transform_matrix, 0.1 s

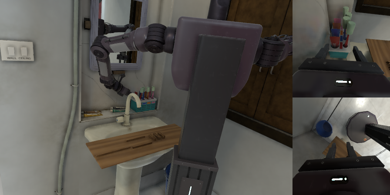R 335 -136 253, 0 1 -100, -100 3 0, 34. L 550 397 181, 60 -65 -46, -73 -68 0, 79. Base. Camera -797 138 623, 94 11 -31, 15 -98 11
right matrix: -0.027 -1.000 0.003 0.335 -1.000 0.027 0.012 -0.136 -0.012 -0.003 -1.000 0.253; gripper: 0.034
left matrix: 0.315 -0.734 0.601 0.550 -0.336 -0.679 -0.653 0.397 0.888 0.004 -0.461 0.181; gripper: 0.079
base: 0.000 0.000 0.000

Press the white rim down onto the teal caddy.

right matrix: -0.027 -1.000 0.003 0.335 -1.000 0.027 0.011 -0.136 -0.012 -0.003 -1.000 0.253
left matrix: 0.295 -0.728 0.618 0.561 -0.311 -0.685 -0.659 0.391 0.904 0.002 -0.428 0.175
